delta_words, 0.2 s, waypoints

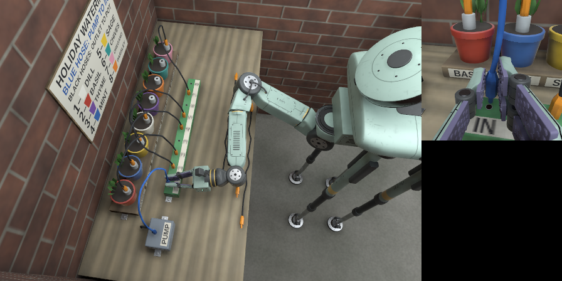R -152 1041 361, -98 18 -1, -1 0 100, 13. Base. Camera 1131, 0 89 45, 100 0 0

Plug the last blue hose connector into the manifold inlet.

R down 1 near 1 tipaway 1 close 13 B500500500
